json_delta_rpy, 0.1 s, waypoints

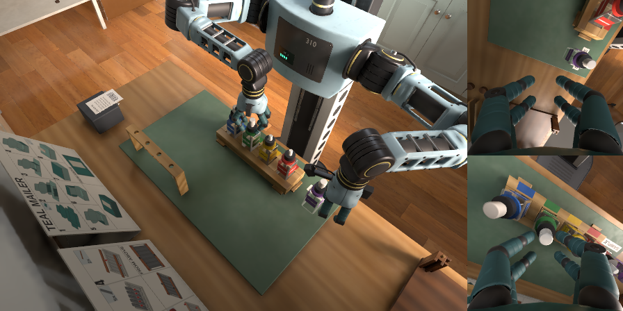R 350 24 971, -1 1 -100, -51 86 1, 30, tips 18 -23 131, 19 23 131, -19 23 131, -19 -23 131. L 432 364 1026, -1 0 -100, -94 -35 0, 30, tips 19 24 131, 19 -23 131, -19 -23 131, -19 23 131. Base. Camera 803 404 1659, -40 -40 -83, -71 70 1

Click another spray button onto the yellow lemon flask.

{"right": {"position": {"x": 0.0, "y": 0.0, "z": 10.0}, "thumb": {"thumb_x": 0.0, "thumb_y": 0.1, "thumb_z": 0.0}, "index": {"index_x": 0.0, "index_y": -0.4, "index_z": 0.8}, "middle": {"middle_x": 0.0, "middle_y": 0.2, "middle_z": -0.1}, "ring": {"ring_x": 0.0, "ring_y": 0.5, "ring_z": 0.1}}, "left": {"position": {"x": -0.1, "y": -0.2, "z": -0.2}, "thumb": {"thumb_x": 0.0, "thumb_y": -0.1, "thumb_z": 0.0}, "index": {"index_x": 0.0, "index_y": -0.1, "index_z": -0.1}, "middle": {"middle_x": 0.0, "middle_y": -0.3, "middle_z": 0.1}, "ring": {"ring_x": 0.0, "ring_y": -0.6, "ring_z": 0.0}}, "base": {"forward": 0.6, "left": 0.0, "turn_left": 0.0}}
